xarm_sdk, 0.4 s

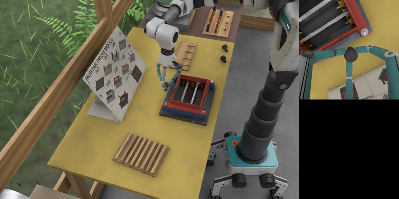R 530 -3 133, 3 1 -100, 97 23 3, 24, tips 0 -14 198, 18 11 199, -17 11 199. Base. Camera 536 1020 1166, 5 -67 -74, -100 -3 -4
arm.set_servo_cartesian([530.0, -3.4, 132.7, 178.5, 0.0, 103.3])
arm.set_gripper_position(116)
arm.move_thumb(0.0, -13.8, 198.0)
arm.move_index(17.6, 11.1, 198.5)
arm.move_middle(-17.5, 10.7, 198.7)
base.move(0.0, 0.0, 0.0)

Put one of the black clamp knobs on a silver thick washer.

arm.set_servo_cartesian([534.9, 57.5, 122.1, 177.6, -0.3, 110.8])
arm.set_gripper_position(124)
arm.move_thumb(0.0, 11.1, 188.0)
arm.move_index(-20.2, -9.8, 180.5)
arm.move_middle(20.5, -10.3, 179.7)
